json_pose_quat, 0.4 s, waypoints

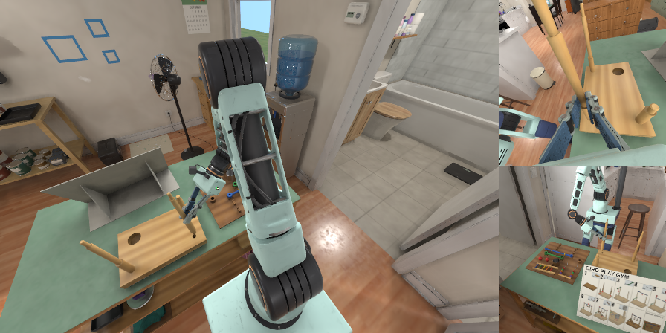R 369 141 194, -22 76 -61, 96 27 -1, 15. Base. Camera -10 94 750, 61 -36 -70, -50 -87 0
{"arm": {"position": [0.369, 0.141, 0.194], "rotation": [0.354, -0.542, -0.715, -0.263], "gripper": 0.015}, "base": [0.000, 0.000, 0.000]}

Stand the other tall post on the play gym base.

{"arm": {"position": [0.369, 0.144, 0.186], "rotation": [0.366, -0.537, -0.709, -0.274], "gripper": 0.007}}
